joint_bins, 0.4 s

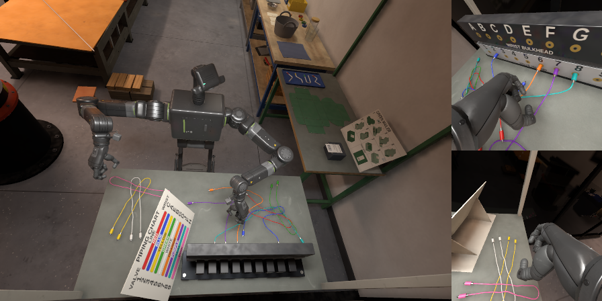R joints 143 93 -111 129 80 -84 73, 369 -366 1169, 17 31 -94, 87 -50 -1, 25, tips 16 19 106, 16 74 108, 6 44 74, -10 40 66, -21 39 60. L joints 75 53 -82 113 48 -83 117, 497 221 958, 13 -34 -93, -67 -72 17, 15, tips 17 -26 106, 17 -68 108, 6 -44 74, -10 -41 66, -21 -39 59. Torso joints 337. Base. Camera 821 5 2057, -56 14 -81, 3 99 15

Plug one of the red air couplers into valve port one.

128 128 128 128 128 128 128 67 128 128 128 128 128 128 128 128 128 128 128 128 128 128 128 122 160 127 142 133 174 68 41 128 128 128 128 128 128 128 128 128 128 128 128 128 128 128 128 128 128 128
